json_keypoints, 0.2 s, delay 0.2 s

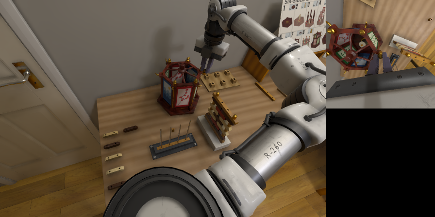R 768 -176 280, 0 0 -100, -62 -79 0, 12. Base. Head 0 52. Camera 245 0 680, 62 0 -79, 0 -100 0
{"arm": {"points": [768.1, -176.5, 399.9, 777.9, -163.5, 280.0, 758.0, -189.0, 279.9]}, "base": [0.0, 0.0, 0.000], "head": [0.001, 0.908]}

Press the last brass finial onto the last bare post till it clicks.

{"arm": {"points": [805.2, -64.8, 405.9, 811.2, -56.6, 285.9, 798.6, -72.5, 285.9]}, "base": [0.1, -0.2, 0.000], "head": [0.000, 0.906]}
